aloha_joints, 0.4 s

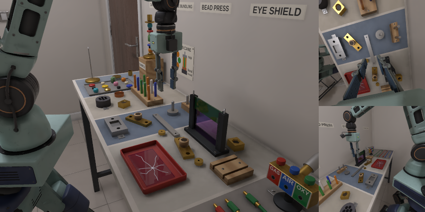R joints -16 18 19 98 -7 64 102, 436 240 171, 1 0 -100, 91 41 1, 38. Torso joints 345. Base. Camera 399 -592 461, 1 91 -41, 100 -2 -1
[-0.274, 0.318, 0.325, 1.717, -0.122, 1.118, 1.781, 0.28, 0.345, 0.000, 0.000, 0.000]

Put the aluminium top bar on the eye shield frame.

[-0.293, 0.435, 0.348, 1.852, -0.191, 0.886, 1.876, 0.28, 0.345, 0.000, 0.000, 0.000]
